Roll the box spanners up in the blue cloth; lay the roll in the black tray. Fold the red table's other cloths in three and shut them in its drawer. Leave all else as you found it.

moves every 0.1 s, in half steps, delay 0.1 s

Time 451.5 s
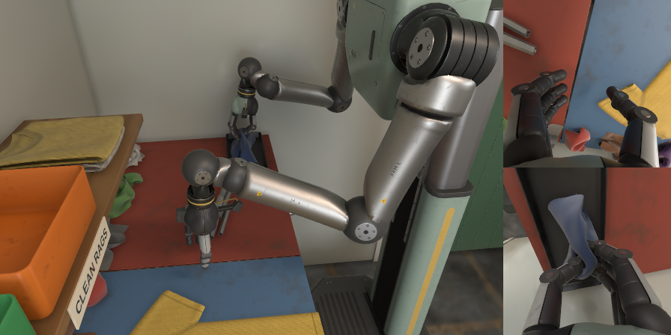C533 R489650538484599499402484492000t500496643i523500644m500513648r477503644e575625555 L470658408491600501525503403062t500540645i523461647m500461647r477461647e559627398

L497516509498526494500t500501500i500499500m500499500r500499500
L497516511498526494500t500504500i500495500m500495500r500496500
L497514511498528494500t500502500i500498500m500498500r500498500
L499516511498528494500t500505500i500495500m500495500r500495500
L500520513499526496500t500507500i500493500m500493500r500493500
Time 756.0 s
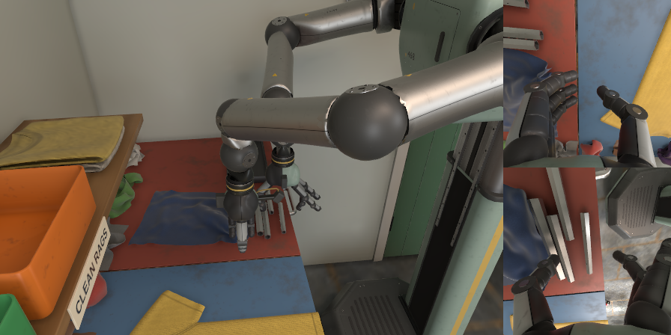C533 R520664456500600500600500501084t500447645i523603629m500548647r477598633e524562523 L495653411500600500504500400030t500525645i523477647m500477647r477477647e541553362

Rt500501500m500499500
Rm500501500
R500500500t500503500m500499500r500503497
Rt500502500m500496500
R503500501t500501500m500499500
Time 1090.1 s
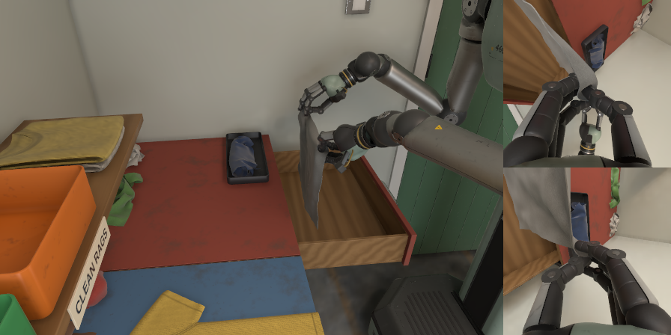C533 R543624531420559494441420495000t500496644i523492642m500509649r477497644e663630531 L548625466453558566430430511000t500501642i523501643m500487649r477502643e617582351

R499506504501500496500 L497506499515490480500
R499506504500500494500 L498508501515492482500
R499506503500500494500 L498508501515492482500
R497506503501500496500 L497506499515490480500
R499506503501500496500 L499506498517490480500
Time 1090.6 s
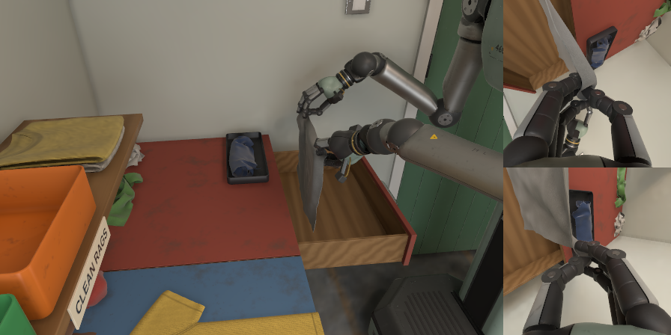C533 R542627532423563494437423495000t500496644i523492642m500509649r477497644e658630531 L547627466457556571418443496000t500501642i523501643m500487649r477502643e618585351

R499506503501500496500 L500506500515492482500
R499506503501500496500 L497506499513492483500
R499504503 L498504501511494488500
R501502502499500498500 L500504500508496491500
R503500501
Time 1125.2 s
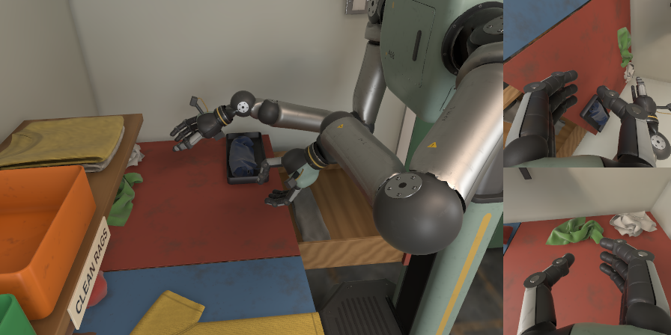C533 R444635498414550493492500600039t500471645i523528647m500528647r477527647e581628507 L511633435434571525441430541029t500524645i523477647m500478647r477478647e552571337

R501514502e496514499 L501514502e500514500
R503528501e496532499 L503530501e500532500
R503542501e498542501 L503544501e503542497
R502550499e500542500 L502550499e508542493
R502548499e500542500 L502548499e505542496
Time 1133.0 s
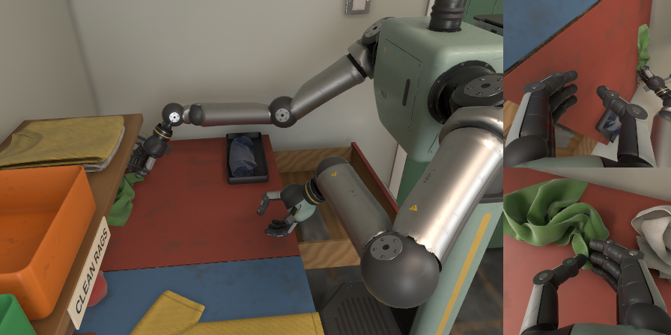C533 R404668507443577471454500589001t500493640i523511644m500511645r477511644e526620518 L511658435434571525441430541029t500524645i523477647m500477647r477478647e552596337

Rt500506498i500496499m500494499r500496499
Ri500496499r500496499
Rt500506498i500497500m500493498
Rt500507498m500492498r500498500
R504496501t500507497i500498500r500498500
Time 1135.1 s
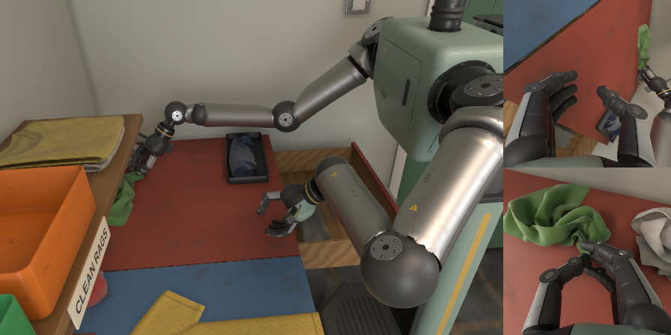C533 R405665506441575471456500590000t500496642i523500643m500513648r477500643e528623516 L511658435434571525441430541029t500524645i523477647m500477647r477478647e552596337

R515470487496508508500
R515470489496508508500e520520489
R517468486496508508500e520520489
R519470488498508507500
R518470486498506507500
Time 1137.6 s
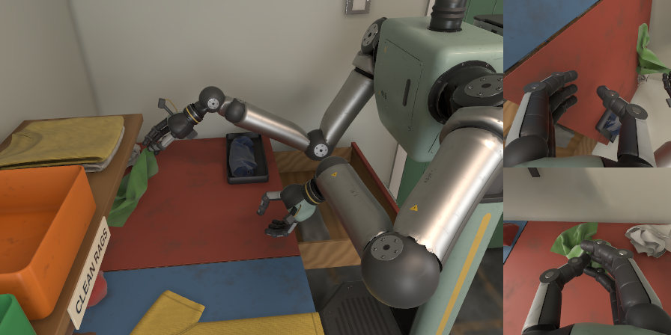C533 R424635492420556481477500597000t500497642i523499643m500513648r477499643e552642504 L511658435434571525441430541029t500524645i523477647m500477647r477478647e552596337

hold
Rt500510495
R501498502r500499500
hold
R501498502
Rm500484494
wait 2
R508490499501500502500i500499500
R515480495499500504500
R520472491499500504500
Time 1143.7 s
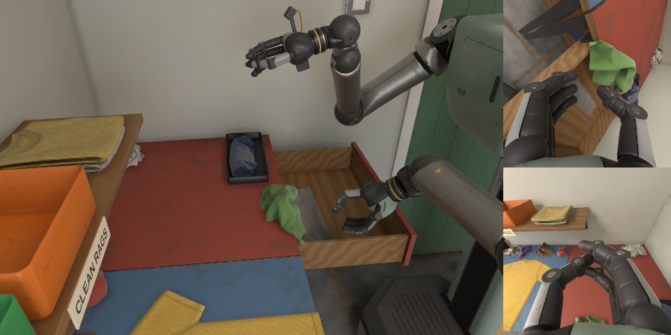C533 R503567473405526481481500598000t500501640i523497643m500511648r477498643e585624531 L561660439435572525439431540029t500524645i523477647m500477647r477478647e607596342

Rt500506496m500487495
Rt500505496
hold
hold
Rt500504497m500488495 B500500500
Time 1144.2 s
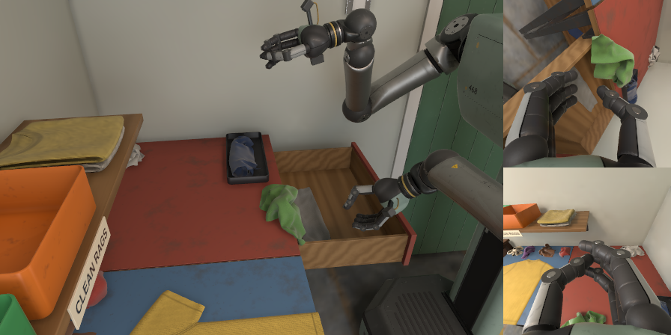C533 R510564474405524481481500598000t500501640i523497643m500511648r477497643e587623532 L567658440434571525441431541029t500524645i523477647m500477647r477478647e609596342

R513492502
Rt500504496
Rm500489495
hold
Rt500503497m500491496r500501500
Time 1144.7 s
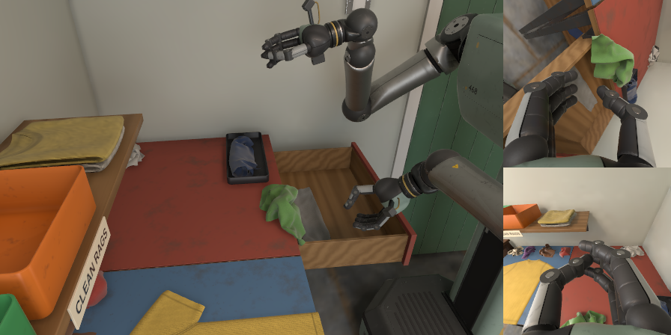C533 R511563474405524481481500598000t500500639i523497643m500510648r477497643e587623532 L568658440434571525441430541029t500524645i523477647m500477647r477478647e609596342

Rt500497501i500503502m500495498r500504502 L503498501 B493500500
Rt500491503i500507503m500498500r500507503 B478500500
Rt500492503 B464500500
B457500500
Rt500501500i500499500m500496499r500499500 B460500500
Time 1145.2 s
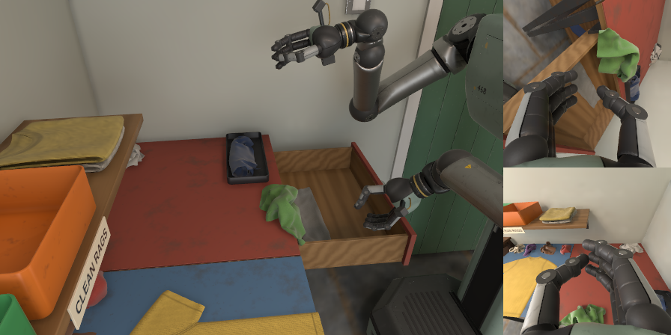C533 R522563475405524481481500598000t500493641i523503646m500509648r477503645e595623533 L579658441434571525441430541029t500524645i523477647m500477647r477478647e617597343

Rt500509496i500495498m500493497r500495498 B472500500
Rt500492503i500501501m500499500r500501501
Rt500494503i500502501
Rt500494503
Rm500499500
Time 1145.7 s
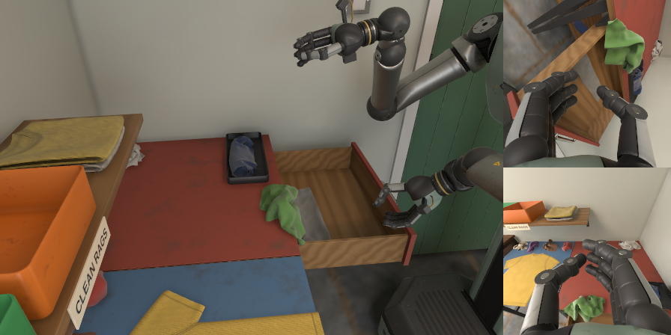C533 R530564475405524481481500598000t500489643i523503646m500507648r477503646e607623533 L587658442434571525441431541029t500524645i523477647m500477647r477478647e629596344

Rt500500501
Rm500498499
Rt500501500
Rt500502500
Rt500503500
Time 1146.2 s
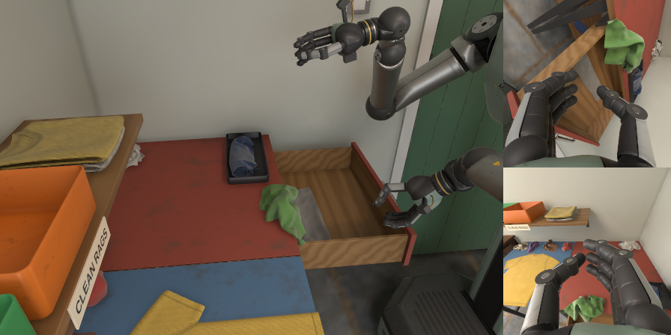C533 R531563475405524481481500598000t500489644i523504646m500505647r477504646e606623534 L588658442434571525441430541029t500524645i523477647m500477647r477478647e629596344

Rm500499500
R507500502t500503501 L503498501
R508512506t500504500 L496498499496502499500
R509528510500498500500t500499500i500506500m500503499r500506500 L487498498494506500500
R513538513499496498500t500498500m500503499 L479498499489510499500
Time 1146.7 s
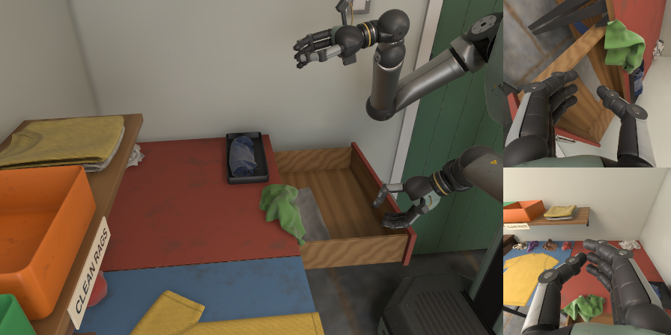C533 R532565476405524481480500598000t500491645i523504646m500506648r477504646e607624535 L587658441434571525441431543029t500524645i523477647m500477647r477478647e628596344

R516544512499496498500t500499500i500504500m500501499r500503500 L478498497487512498500t500501500m500499500r500499500
R517550513502496499500t500497500i500504500m500503500r500504500 L473496496487512498500
R518554515502496499500 L472498497485514499500
R518554515499496498500t500496500i500503500m500504500r500504500 L472498497482514497500
R518556517501496497500t500498500m500502500r500502500 L472498497484514497500
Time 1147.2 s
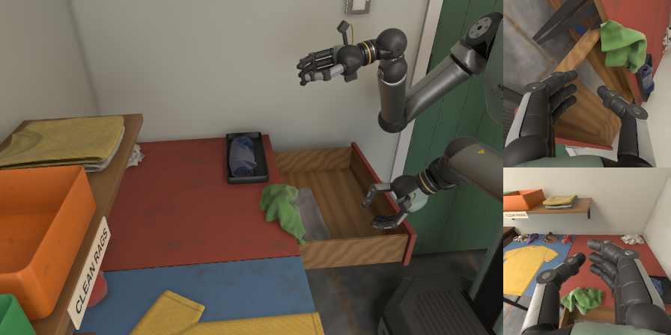C533 R536579479406526477476499597004t500488645i523510646m500510647r477510646e619636536 L580658440438575523446438558031t500525645i523477647m500477647r477477647e624592347

R518558517501496497500t500497500i500503500m500503500r500503500 L471498495485514499500
R518556515499496498500 L471498495485514499500i500499500
R519556515499496498500t500497500i500503500m500503500r500503500 L472498497484514497500
R517550513502498499500e582530436 L476496497487512498500
R509528510e537512486 L487498498492506501500
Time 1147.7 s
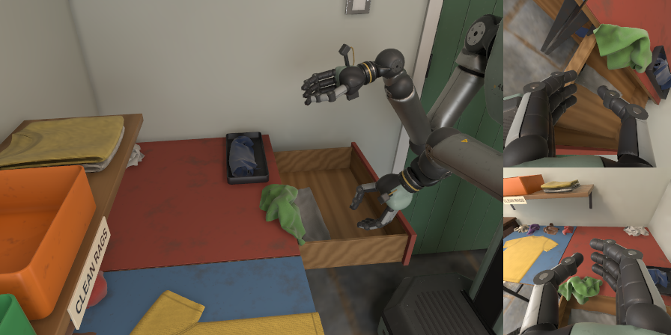C533 R540595483408528473472500596011t500485645i523514646m500514647r477514646e643650519 L572658439443580520454449572031t500525645i523476647m500477647r477477647e619588350

R502508506500500500500e503502516
R501504504t500498500i500502500m500502500r500501500e500500513 L498498501498500501500
R509526510500498500500e535506465 L487498498493506498500
R517546513499496498500t500498500m500502500r500502500e566510426 L478498497487512498500t500501500m500499500r500499500
R519556515501496497500t500498500i500502500e566508445 L473496496485514499500
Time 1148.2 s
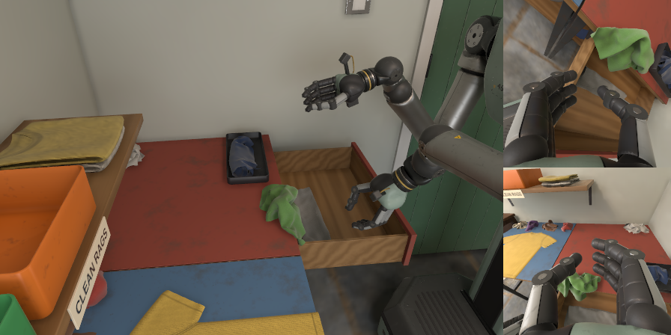C533 R542601485408528472471500596016t500483645i523516646m500516647r477516646e651652516 L568659438445581518457453578031t500525645i523476647m500477647r477477647e617587352

R519556515501496497500t500498500m500502500r500502500e551506477 L472498497485514499500
R518560515501494497500t500498500i500502500m500502500r500502500e546506493 L470498497485514499500
R518560515t500498500r500502500 L472498497484514497500i500499500
R518558515499496498500t500497500i500502500m500502500r500503500 L472498497482514497500
R518556517499494498500t500498500r500502500 L471498495483514499500
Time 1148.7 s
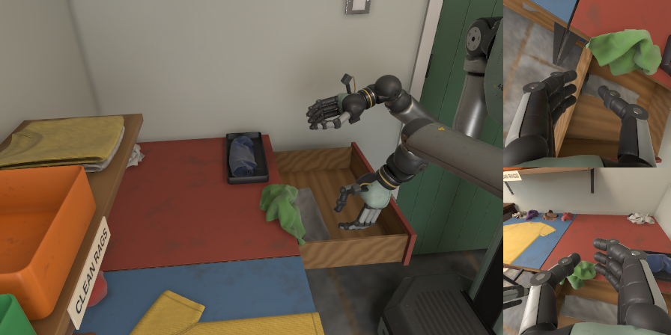C533 R546617489410530469467499595020t500480645i523518646m500518647r477518646e667654509 L560659437448585513468466589033t500526645i523476647m500476647r477476647e613583356

R518556517501494497500t500497500i500503500m500503500r500503500 L472498497485514499500
R518558515501496497500t500498500m500502500 L472498497485512499500m500499500r500499500
R518556515499496498500t500497500i500503500m500503500r500502500 L472498497485512499500
R518556515499496498500t500498500 L472498497485514499500
R518554515501496497500t500497500i500503500m500503500r500502500 L473496496485514499500
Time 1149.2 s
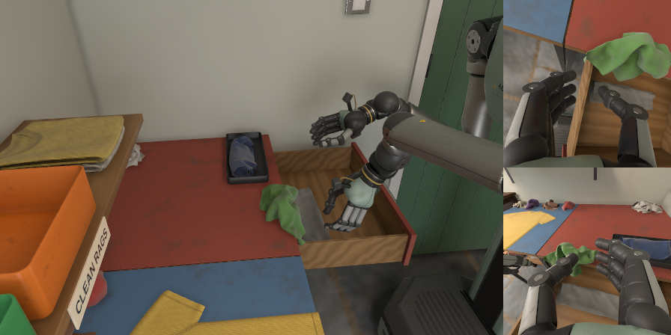C533 R551635493412532465463500593028t500477645i523522646m500522647r477522647e681655516 L551659436451587507481482596034t500526645i523475647m500475647r477475647e608579363

R516556516501496497500t500498500i500502500m500502500 L473496494485514499500t500501500i500499500
R515550514502496499500t500497500i500503500m500502500r500503500 L475498495485514499500
R514546512502496499500t500498500i500501500r500502500 L478500497487512498500
R512538511499496498500t500498500i500502500m500502500r500502500 L480498498489508499500
R511530509 L485496499494506500500
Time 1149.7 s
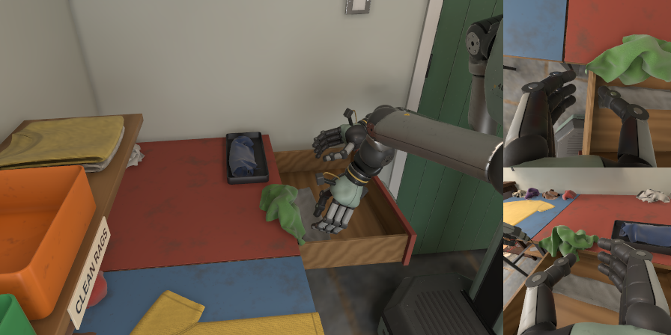C533 R555648497414534462459500591033t500474645i523525646m500524647r477525647e688654520 L544659434453588501492494600034t500527645i523475647m500475647r477475647e605576368

hold
R503502501 L500498500498500501500
hold
L502500499500500500500
hold
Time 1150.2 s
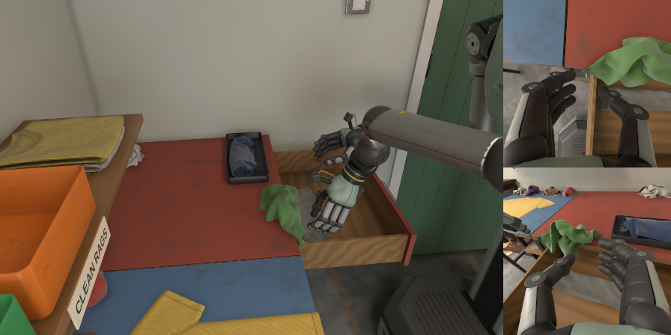C533 R555651498414534461459500591035t500473645i523526646m500526647r477525647e689654521 L543659434453588500493496600034t500527645i523474647m500475647r477475647e605576369

hold
hold
hold
L502500508499500504500
L501504515499500509500
L500508521499502515500
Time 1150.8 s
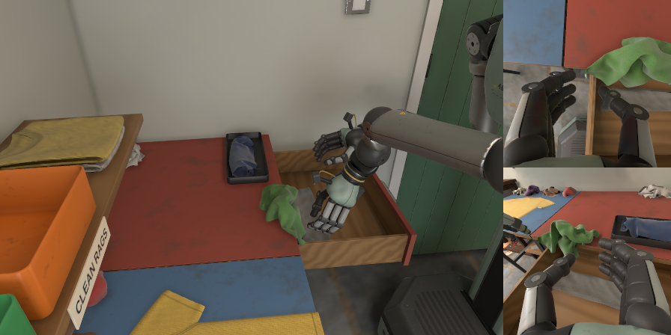C533 R555650498414534461459500591035t500473645i523526646m500526647r477525647e689654521 L543659435451587500494496600034t500527645i523474647m500475647r477475647e605576369

L499510523497502522500
L500512525497502524500
L499512528498502526500
L499514530498502526500
L500514532496502527500
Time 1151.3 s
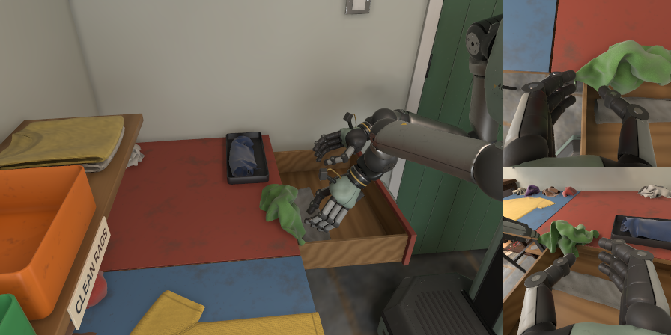C533 R555650498414534461459500591035t500473645i523526646m500526647r477525647e689654521 L542662442435576499496497600034t500527645i523474647m500475647r477475647e604581372

L500512532496500527500
L499512530498500526500i500501500
L497514528498502526500
L496514527498502526500
L492514521499502521500
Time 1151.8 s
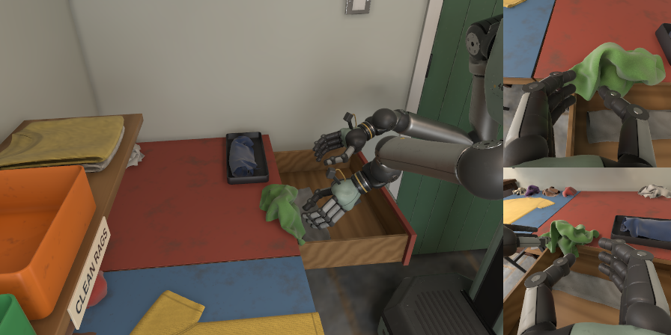C533 R555650498414534461459500591035t500473645i523526646m500526647r477525647e689654521 L540666450419558498497500600034t500527645i523475647m500475647r477475647e602585380

L488512516499502517500
L482512510
L478512505
L477512501500500500500
L480510498
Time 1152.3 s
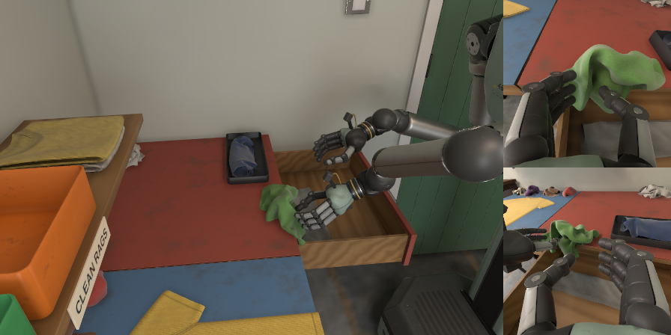C533 R555650498414534461459500591035t500473645i523526646m500526647r477525647e689654521 L535670453413550498498500600034t500527645i523475647m500475647r477475647e599583389

L483508499
L487506500
L494504500
hold
hold
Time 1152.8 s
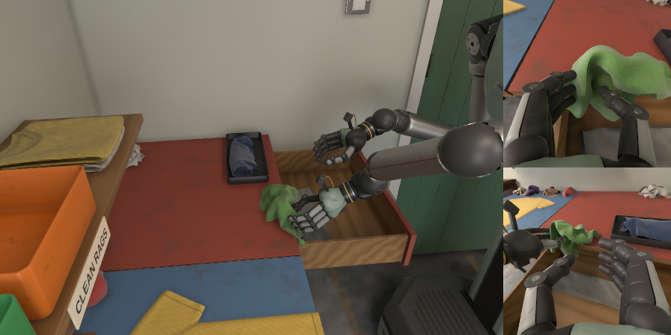C533 R555650498414534461459500591035t500473645i523526646m500526647r477525647e689654521 L531673453414550498498500600034t500527645i523475647m500475647r477475647e598583392

hold
hold
hold
L503498497
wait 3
Lt500499500m500501500r500501500
hold
Lt500498500i500502500r500502500
Lt500497499m500502499r500502499
Lt500490497i500505498m500505498r500505498
Lt500485495i500508498m500508498r500508498
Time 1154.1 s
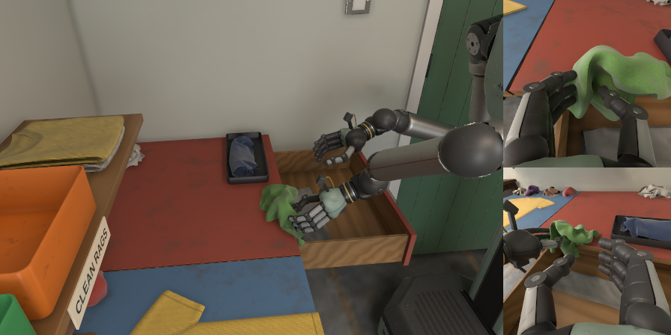C533 R555650498414534461459500591035t500473645i523526646m500526647r477525647e689654521 L531673453414550498498500600032t500526645i523476647m500476647r477476647e598582391

Lt500486495r500507498
Lt500486495i500508498m500508498r500508498
L501498497t500507503i500498501m500498501r500498501
Lt500505503i500498501m500498501r500498501
Lt500502502i500500501m500500501r500500501
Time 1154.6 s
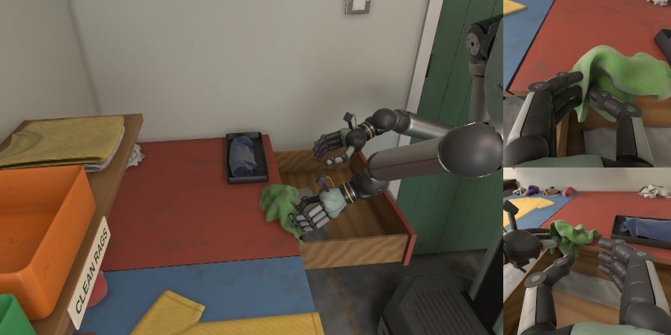C533 R555650498414534461459500591035t500473645i523526646m500526647r477525647e689654521 L531673453414550498498500600008t500510640i523485645m500485644r477485644e598582391

Lt500496500i500503500
Lt500493498i500504499m500504499r500504499
Lt500493498i500504499m500504499r500504499
Lt500491497i500506499m500506499r500506499
Lt500492497
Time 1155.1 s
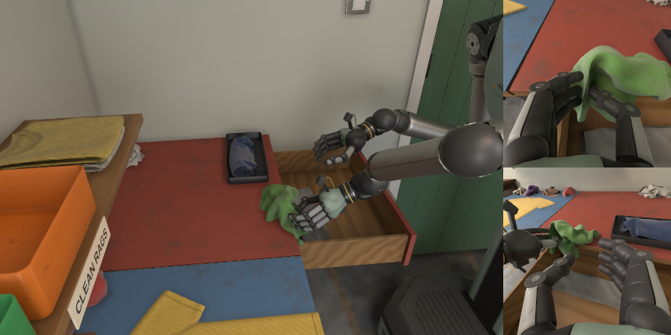C533 R555650498414534461459500591035t500473645i523526646m500526647r477525647e689654521 L531673453414550498498500600007t500510642i523486645m500485645r477486645e598582391

Lt500491496i500506498m500506498r500506498
Lt500492497i500506499m500506499r500506499
L501498497t500492497i500505499m500507498r500505499
hold
Lt500492496i500503499m500509497r500503499
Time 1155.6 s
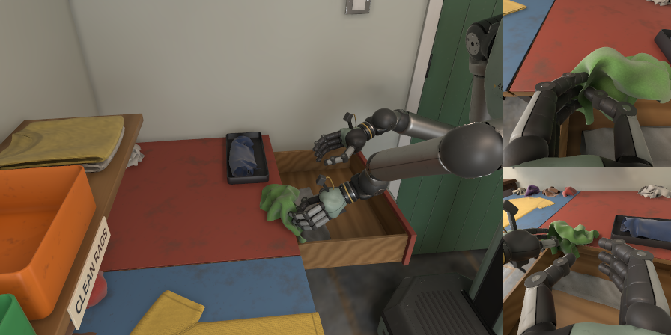C533 R555650498414534461459500591035t500473645i523526646m500526647r477525647e689654521 L531673452414550498498500600000t500504640i523494644m500487645r477494644e598582391

Lt500491496m500510497
hold
Li500502500r500502500
Lm500511497
Li500502500r500502500
Lt500491495m500512496
Li500502499r500502499
Lt500490495
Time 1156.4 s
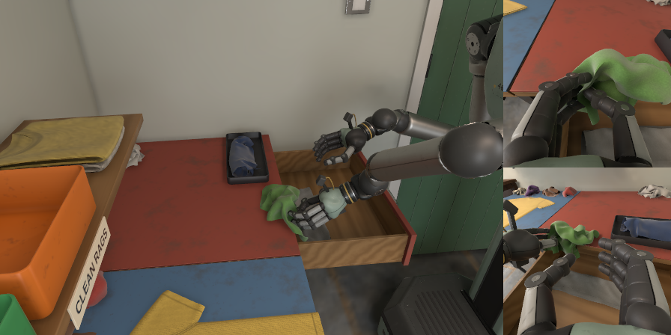C533 R555650498414534461459500591035t500473645i523526646m500526647r477525647e689654521 L531673452414550498498500600000t500503641i523498643m500487646r477498643e598582391

Lr500502500
Li500501500
hold
Lm500513496
L502494499t500490495i500502500
L500484500500502500500
L496472501t500489494r500502499
L495462504499504498500m500514495
L493456504501504496500
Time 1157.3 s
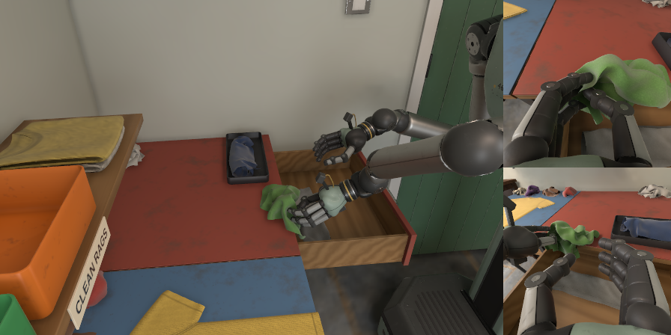C533 R555650498414534461459500591035t500473645i523526646m500526647r477525647e689654521 L531670452414550499499500600000t500502642i523500643m500486647r477499643e598580390

L492452502500506494500i500501499
L491446505498506494500
L491446505499506496500
L494446506501506496500
L495446504501506496500
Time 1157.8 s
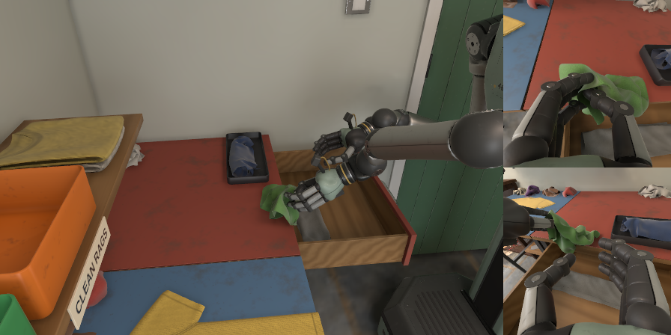C533 R555650498414534461459500591035t500473645i523526646m500526647r477525647e689654521 L528657454416554503504500600000t500502642i523501642m500487647r477500643e599573385

L495444504
L498442507499504498500
L502444508499504498500
L502444508500504500500
L504446507500504500500
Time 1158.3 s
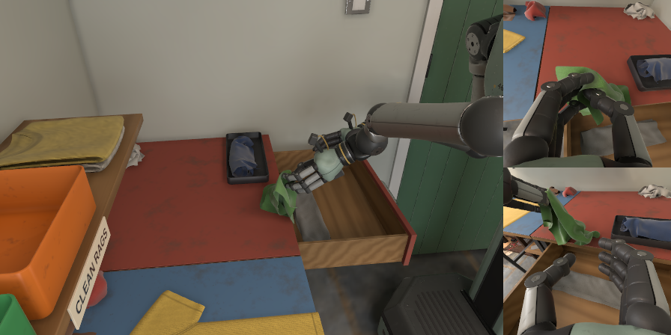C533 R555650498414534461459500591035t500473645i523526646m500526647r477525647e689654521 L527642456418556507509500600000t500502642i523501642m500487647r477500643e599565382

L504444505500504500500
L504444505500504500500
L502444508500504500500
L504446507500504500500
L504444507500504500500
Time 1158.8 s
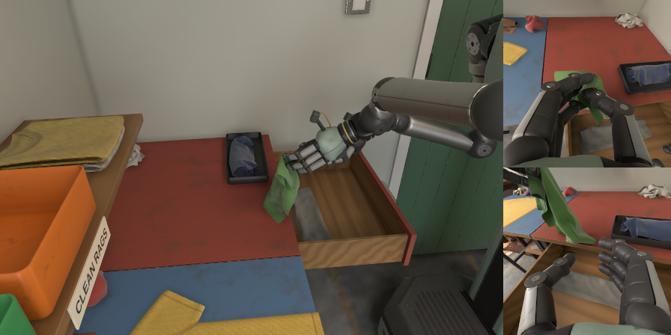C533 R555650498414534461459500591035t500473645i523526646m500526647r477525647e689654521 L527626458418556511513500599000t500502642i523501642m500487647r477500643e601556380

L504444507500504500500
L502442506500504500500
L504444507499504498500
L504444507499504498500
L504446507500504500500
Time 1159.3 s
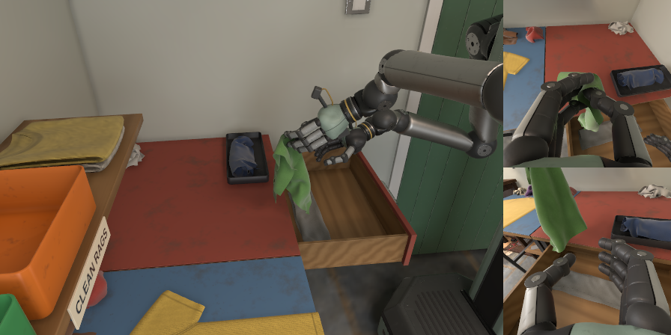C533 R555650498414534461459500591035t500473645i523526646m500526647r477525647e689654521 L528611460419557514517500599000t500502642i523501642m500487647r477500643e602548379

L502444508500504500500
L504444507500504500500
L504444507500504500500
L504444507500506500500
L504446505
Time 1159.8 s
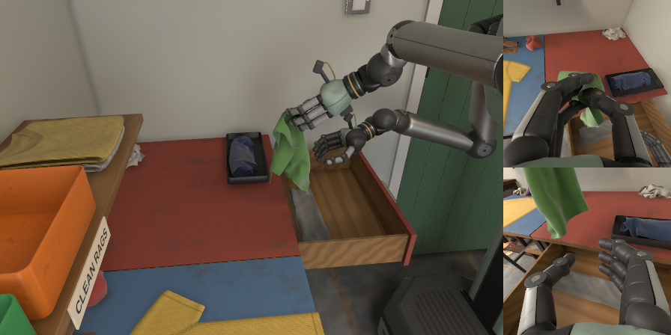C533 R555650498414534461459500591035t500473645i523526646m500526647r477525647e689654521 L528598462419557517521500598000t500502642i523501642m500487647r477500643e604542379

L504444505500504500500
L504444507500504500500
L504446507500504500500
L504450507500504500500
L504456505500504500500
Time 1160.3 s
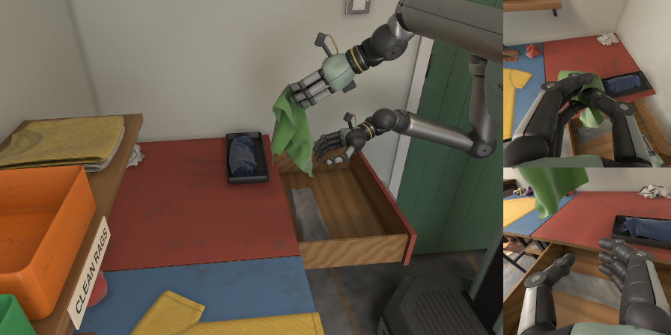C533 R555650498414534461459500591035t500473645i523526646m500526647r477525647e689654521 L528582464420557521525500597000t500502642i523501642m500487647r477500643e607535379

L503462503
L503472501500502500500
L503484503
hold
hold
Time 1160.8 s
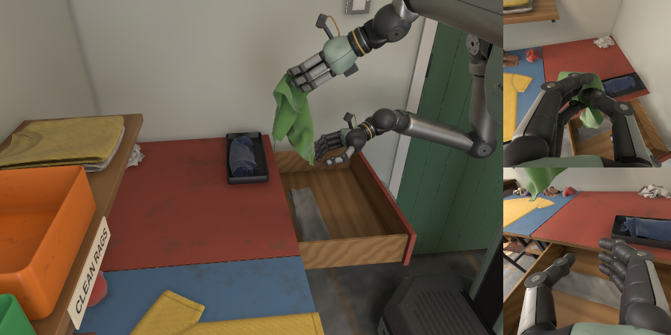C533 R555650498414534461459500591035t500473645i523526646m500526647r477525647e689654521 L528575465421557522527500596000t500502642i523501642m500487647r477500643e608532379

hold
hold
hold
hold
hold
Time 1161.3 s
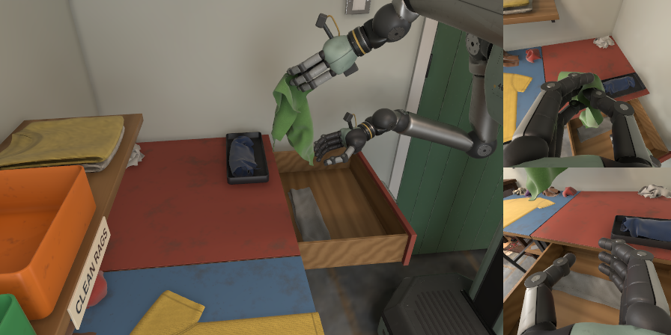C533 R555650498414534461459500591035t500473645i523526646m500526647r477525647e689654521 L528575465421557522527500596000t500502642i523501642m500487647r477500643e608532379

hold
hold
hold
hold
hold
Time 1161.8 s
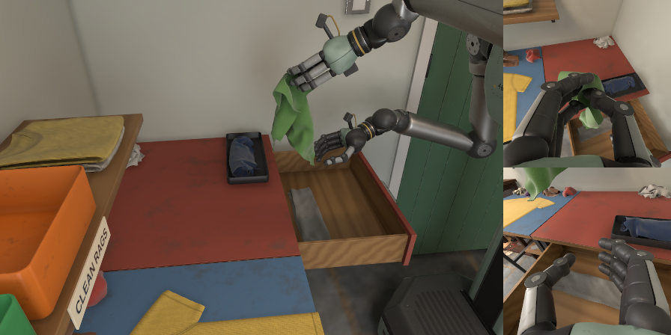C533 R555650498414534461459500591035t500473645i523526646m500526647r477525647e689654521 L528575465421557522527500596000t500502642i523501642m500487647r477500643e608532379

hold
hold
R502496493496500501500
R502494487492502501500r500501500
R503492482485504501500
R504490480479506500500t500499500i500501500m500501500
